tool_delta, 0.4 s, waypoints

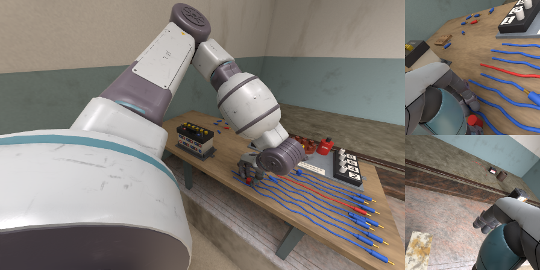R 678 138 -72, 0 100 0, 94 0 33, 119, tips 21 -14 152, 30 130 154, 6 130 155. L 200 467 412, 0 100 0, 34 0 -94, 27, tips 22 -34 153, 33 -81 155, 9 -82 155. Base. Head 70 31. Camera 497, 0 52 86, 100 0 0

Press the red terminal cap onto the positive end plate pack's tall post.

R500500500500500499500 L500500500500500500488t500495500i500509500m500507500 B500500499 E497501
